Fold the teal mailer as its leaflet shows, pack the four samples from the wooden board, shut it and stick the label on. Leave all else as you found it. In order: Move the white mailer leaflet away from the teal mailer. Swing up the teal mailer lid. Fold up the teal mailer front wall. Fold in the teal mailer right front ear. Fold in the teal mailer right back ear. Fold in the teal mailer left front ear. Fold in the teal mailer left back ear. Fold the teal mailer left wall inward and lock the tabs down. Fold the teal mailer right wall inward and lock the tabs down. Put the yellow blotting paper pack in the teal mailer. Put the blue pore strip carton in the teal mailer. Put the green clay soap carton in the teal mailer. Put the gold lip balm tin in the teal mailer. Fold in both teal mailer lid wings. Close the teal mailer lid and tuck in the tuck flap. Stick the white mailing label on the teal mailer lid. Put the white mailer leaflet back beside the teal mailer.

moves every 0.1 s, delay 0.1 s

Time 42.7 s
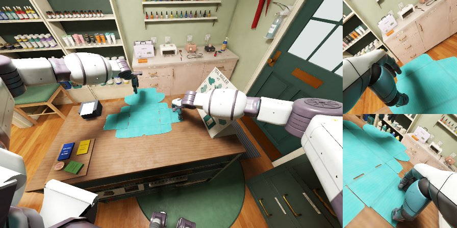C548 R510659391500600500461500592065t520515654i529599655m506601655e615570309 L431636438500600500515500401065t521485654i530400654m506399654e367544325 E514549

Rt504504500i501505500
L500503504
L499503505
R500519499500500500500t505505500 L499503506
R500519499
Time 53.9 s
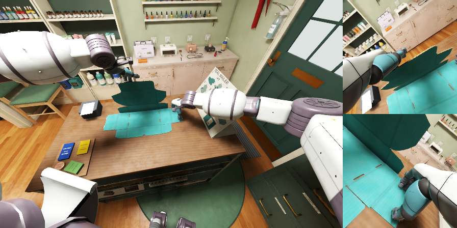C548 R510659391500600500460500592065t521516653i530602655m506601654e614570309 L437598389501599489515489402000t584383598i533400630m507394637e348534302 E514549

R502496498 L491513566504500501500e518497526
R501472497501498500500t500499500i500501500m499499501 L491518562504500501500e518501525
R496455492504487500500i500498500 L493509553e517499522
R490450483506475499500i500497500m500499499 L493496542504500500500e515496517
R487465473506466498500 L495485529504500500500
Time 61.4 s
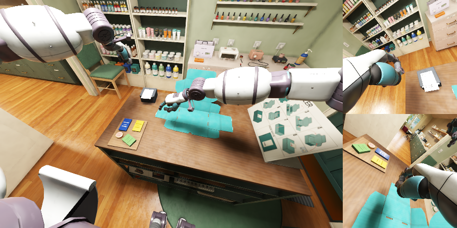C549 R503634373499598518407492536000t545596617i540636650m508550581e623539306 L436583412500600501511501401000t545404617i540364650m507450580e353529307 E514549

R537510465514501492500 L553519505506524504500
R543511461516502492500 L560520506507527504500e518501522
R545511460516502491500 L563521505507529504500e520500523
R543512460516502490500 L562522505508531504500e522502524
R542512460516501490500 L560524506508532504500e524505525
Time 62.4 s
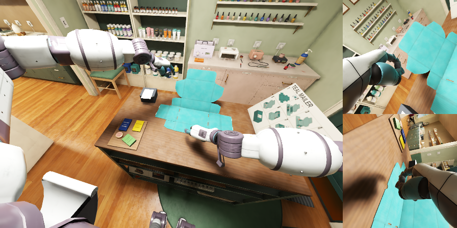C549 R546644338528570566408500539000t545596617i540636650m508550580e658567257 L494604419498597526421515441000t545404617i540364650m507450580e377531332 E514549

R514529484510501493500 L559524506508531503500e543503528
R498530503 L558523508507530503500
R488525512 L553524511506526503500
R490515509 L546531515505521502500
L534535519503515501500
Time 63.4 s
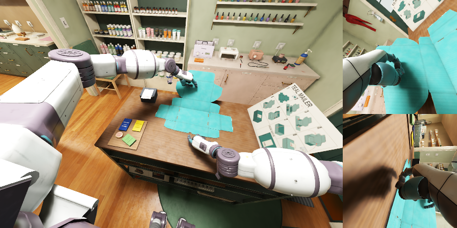C549 R547655337532562571408502540000t545596617i540636650m508550580e656578255 L530634438510593535401513493000t545404617i540364650m507450580e415554350 E514549

R502501505 L506533526e528528503
R504501515 L503518513
R507499524 L499496497
R506500528e497492511 L494479477
R505500523e498492510 L489474461497502501500
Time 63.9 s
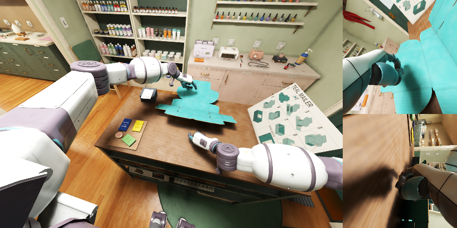C549 R549656345533562571408502540000t545596617i540636650m508550580e655576257 L531639441509593536401513492000t545404617i540364650m507450580e419558351 E514549

R502500512 L487479452490505504500
R501501502 L488493449482508507500e485487497
L490502448478509509500e496495500
L492505449476510509500e503498502
L491508449475511509500e508502503
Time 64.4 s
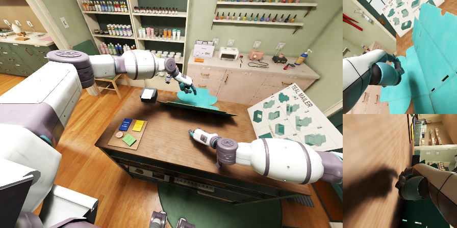C549 R550656348532562571408502540000t545596617i540636650m508550580e655575259 L525635416502599510400502503000t545404617i540364650m507450580e411551349 E514549

L491512451476511509500e511506503
L491517457480509508500e511510502
L493524466485506506500e510513501
L495530477491503504500e506516500
L497533485495502502500e504517499
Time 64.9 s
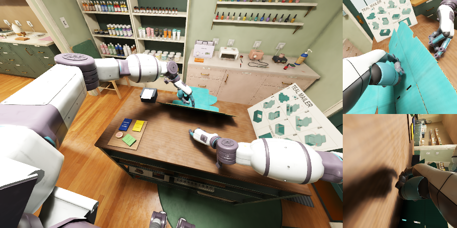C549 R550656348532562571408502540000t545596617i540636650m508550580e655575259 L520644395491598482402493517000t545404617i540364650m507450580e414556350 E514549

L498533489e502517498
L498531492e502515498
L499525496
L500521498
L500518500
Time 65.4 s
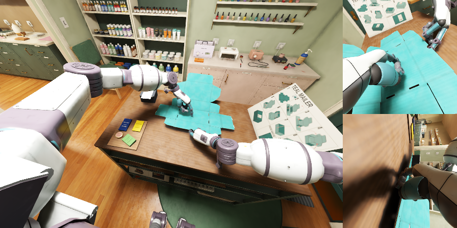C549 R550655348532562571408502540000t545596617i541636650m508550580e655575259 L520658391490597480402493518000t545404617i540364650m507450580e416563349 E514549

L500515500
L499511500
Ri497501500 Li499501500
Li499501500
hold
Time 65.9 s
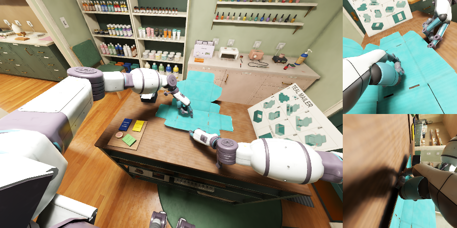C549 R550656348533562571408503540000t545596617i542635650m508550580e655575260 L520661392492598480402496518000t545404617i541362649m507450580e416566349 E514549

Ri496502499 Li498502501
L500507499i498503501
L500508499
L499509499
Ri496502499 L499507500i498503501
Li498504502
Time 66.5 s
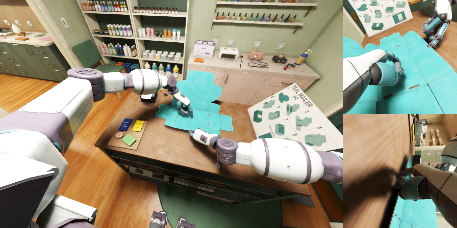C549 R550656348533562571408503540000t545596617i541635650m508550580e655575260 L520662391493598480402496518000t545404617i541362649m507450580e416567348 E514549

hold
Ri497503499 Li497505502
hold
R500497502 Li497505502
R501492503499500502500 Li497505502
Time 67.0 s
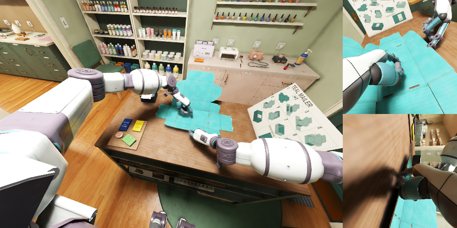C549 R550655348533562571408503540000t545596617i540636649m508550580e655575260 L520662392493598480402497518000t545404617i541363649m507450580e416567348 E514549

R503486507496500502500
R504481512491500503500 Li497506502
R504478517487500504500
R505479521485501505500e499455521
R505482524485501506500e496454523
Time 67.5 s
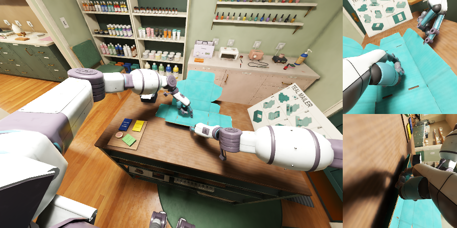C549 R552648353530574561408506538000t545596617i540637649m508550580e655560266 L520662392493598480402497518000t545404617i539364649m507450580e416567349 E514549

R507486526485501506500i497501500 Li498506502
R507489528484501505500i497500500
R507493529482502505500 Li499506503
R506497528481502505500
R505500524483502505500i497500500e470444536
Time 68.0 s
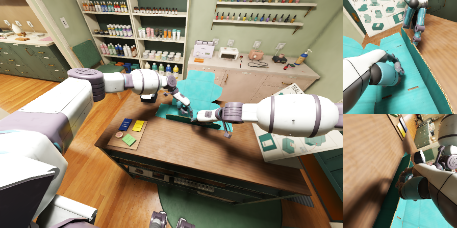C548 R554644364523589538407509536000t545596617i540637649m508550580e649536280 L520662392493598480402497517000t545404617i539364650m507450580e416567349 E514549

R506502520486502504500e469450532
R506502519488502503500e471462527 L499506499501500504500i500505502
R507503519488502503500i498500500e480485520
R506505519488502503500e492510512 L500506499i500504501
R506507517489502502500e499524506 Li500506501
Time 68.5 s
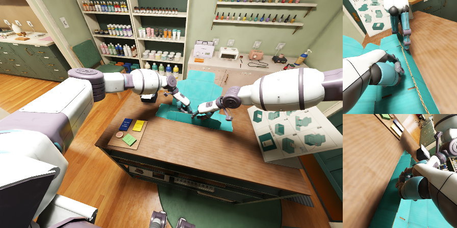C548 R556645372518597518407511534000t545596617i540637649m508550580e638524292 L520662392493598480401497517000t545404617i540363650m507450580e416567349 E514549

R505507514491501502500e499523505
R504505510494501501500i499499501
R502504506
R501500498503502498500e501493499
R499497490509502497500i498498501e504483493
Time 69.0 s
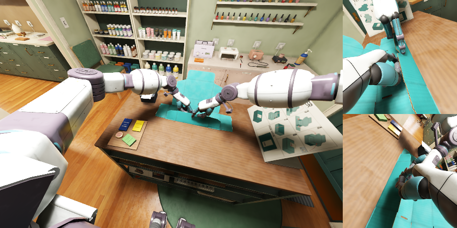C549 R557647375517598510407512533000t545596617i540637650m508550580e638530292 L520662392493598480401497517000t545404617i540364649m507450580e416567348 E514549

R497494483513501496500e507481489 Li499506502
R496494482514500496500e511491485 Li499506503
R495497482513500497500e517511481
R496500484512500497500i499499500e523529476
R497499485512500497500e525541473
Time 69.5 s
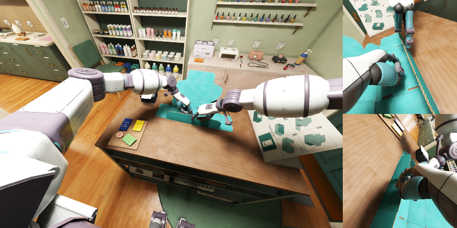C548 R555644367522593531407510536000t545596617i539636650m508550580e645531284 L520662392493598480401496517000t545404617i540364650m507450580e416567349 E514549

R497501482515501496500
R496503477518501495500i500499500
R494507474519500495500
R494510475518500495500i501500500e512555467
R496510481513500497500e507542475
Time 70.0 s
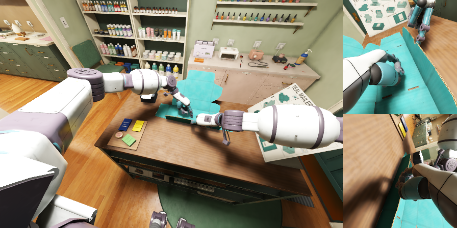C549 R552645356528579555408506539000t545596617i539635650m508550580e655555268 L520662392493598480401497517000t545404617i540364650m507450580e416567349 E514549

Re503522486
R500502499 Li500505501
hold
hold
hold
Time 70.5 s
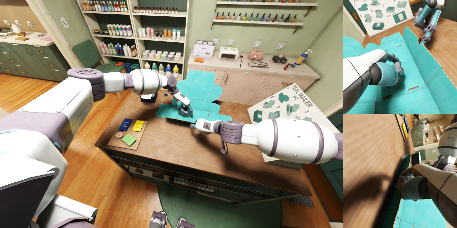C549 R552647354529575559408505539000t545596617i540636650m508550580e656561265 L520662392493598480401496517000t545404617i541364649m507450580e416567348 E514549

Li499505502
R501501501
R502501502
R503501502
Li499505502
hold
R500500501
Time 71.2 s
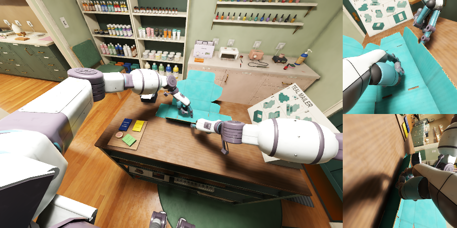C549 R553647354529575559408505539000t545596617i540636650m508550580e656561264 L520662392493598480401496517000t545404617i540364650m507450580e416567349 E514549

hold
R511499495
R532497484
R551495475498500500500e525478448
R559495473494500502500e524467446
R551497479489500504500 Li498506502
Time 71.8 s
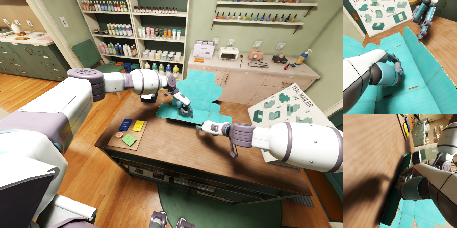C549 R566645348529576558408505539000t545596617i540636650m508550580e664553248 L520662392493598480402497517000t545404617i540364650m507450580e416567348 E514549

R537501488485500505500
R525503496483500505500
R522503499483501504500 Li500504501
R522503499483501504500
R519504501484501505500 Li499505502
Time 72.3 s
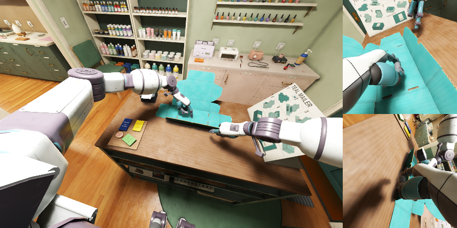C549 R583646341522590538407507537000t545596617i540636650m508550580e666534246 L520662392493598480402497517000t545404617i540363649m507450580e416567348 E514549

R517505505485501504500e488466527
R514506508486501503500e491485522
R512507509486500503500e495504514
R512507509486500504500e499516508
R511511516485500504500e497528514
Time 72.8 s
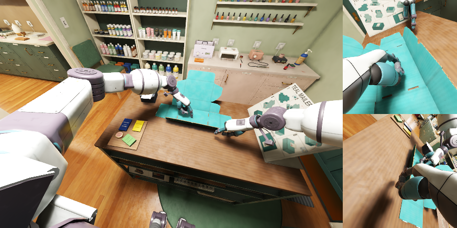C549 R590649342517597516407510535000t545596617i540636650m508550580e662529254 L520662392493598480401497517000t545404617i540363649m507450580e416567348 E514549

R509519526484501505500e491535527
R508515536488500505500
R508504541494500505500 Li500505502
R503497539500500507500
R495495536504501511500i500501500
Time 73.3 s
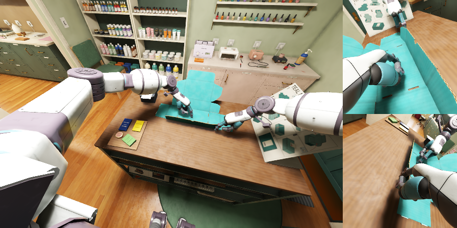C549 R594654356508600497406508533000t545596617i540635650m508550580e657543265 L520662392493598480402496517000t545404617i541364650m507450580e416567348 E514549

R483498530505501513500e494523510
R473501524504501512500
R465505514500501508500
R463509505496501505500i499503499
R465511494496500503500i499503498e491504514
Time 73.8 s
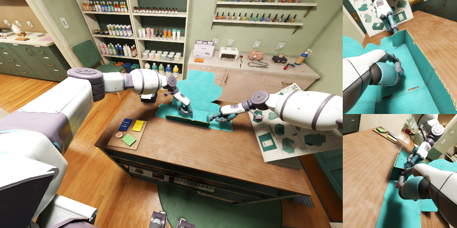C549 R581654368490599500407491534000t545596617i540635650m508550580e653552272 L520662392493598480402496517000t545404617i540365650m507450580e416567348 E514549

R470514485498500501500i500503498
R482511485
R492506491500500500500
Ri501500500
hold
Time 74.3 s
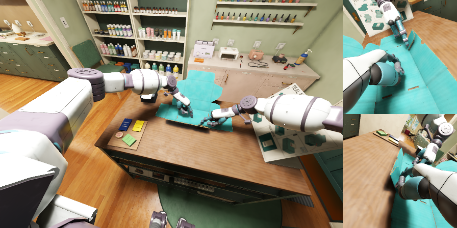C548 R571658363488599497407490535000t545596617i539638648m508550580e652552274 L520662392493598480402496517000t545404617i540364650m507450580e416567349 E514549

Ri501499501
Ri502499501 Li499504501
R510496507
R524490517
R537488522i501499501e500499499
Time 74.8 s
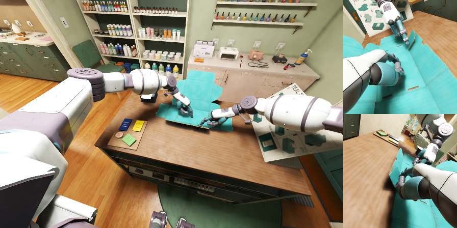C549 R573657365488599497407490535000t545596617i541637649m508550580e652553273 L520662392493598480402496517000t545404617i540364649m507450580e416567348 E514549

R543493520i500499500e500501499 Li499505502
R548501519499500499500i499499500e499505501
R552508522499500498500e496509506
R551505529499500493500e490502516
R548498536499500488500e483492526
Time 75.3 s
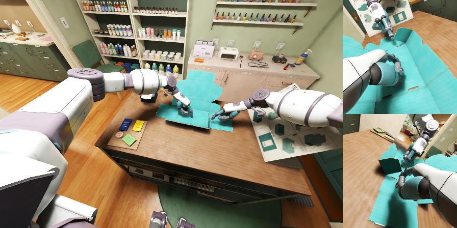C548 R596656375489599496407491535000t545596617i540636650m508550580e651555276 L520662392493598480402496517000t545404617i540364649m507450580e416567349 E514549

R543491541498499484500e477484534
R541489542497499482500e473483538
R528492531498500485500e478487530
R513495517
hold
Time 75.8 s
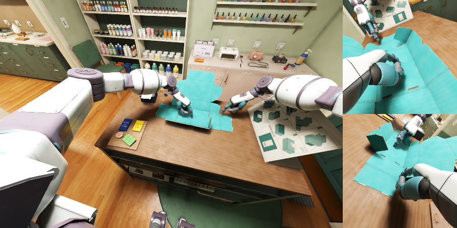C549 R616652392512599493407514534000t545596617i540636650m508550580e641550289 L520662392493598480402497517000t545404617i540363649m507450580e416567348 E514549

Li499506502
hold
R503500507500500498500
R511499526499499496500
R512500540499499495500
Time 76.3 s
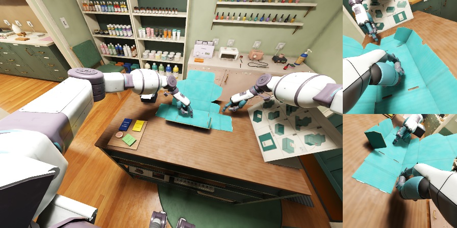C548 R617652394515599493407516534000t545596617i540636650m508550580e638551293 L520662392493598480401496517000t545404617i540364650m507450580e416567349 E514549

R496504534500500498500e469511529
R478509517502500502500e486506513
R469510498503500504500
R469507486505500505500
R477502474510499504500 Li498506502
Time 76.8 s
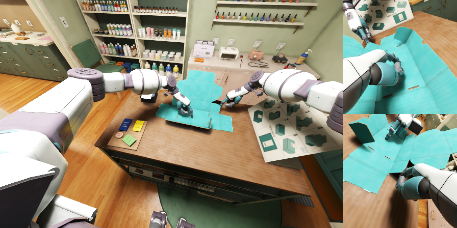C549 R611654403514599495407515534000t545596617i540636650m508550580e633554297 L520662392493598479402497517000t545404617i541363649m507450580e416567348 E514549

R482496468516499503500e547487451
R479491469522498505500e549492442 Li498505502
R471489476526497508500e540505445
R465493488524496508500i501501500e526517458
R464497500520496506500e512521477
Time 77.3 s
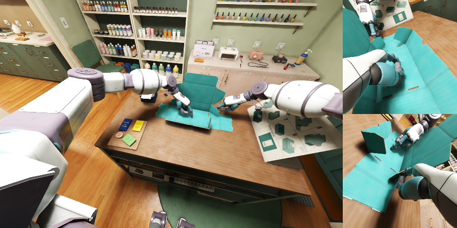C548 R598652392506596527406496533000t545596617i540635650m508550580e652552274 L520662392493598480402496517000t545404617i539364650m507450580e416567349 E514549

R463505511513497504500e498520499
R467512518507499502500i501504498e489517513
R474516525503499501500e483517522
R485519524i500504498 Li500505502
R494515515
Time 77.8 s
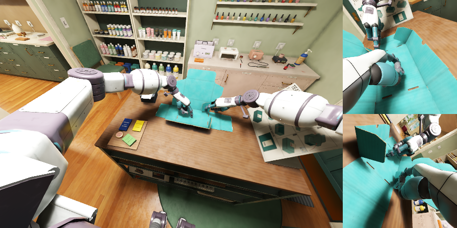C549 R583655400501591542405487529000t545596617i541636649m508550580e647561279 L520662392493598480402496517000t545404617i540364649m507450580e416567349 E514549

hold
Ri499500500
Ri499499501
hold
R502500498i499498501 Li499505502
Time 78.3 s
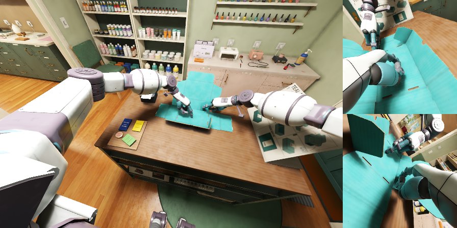C548 R582657402500590543405487528000t545596617i540639649m508550580e646562280 L520662392493598480402496517000t545404617i540364650m507450580e416567349 E514549

R508491485i499498501
R512482471498501499500i500498501
R505480465492502494500i500498501e514459488
R491485468484503489500e499451510
R474491478477504485500e478448536
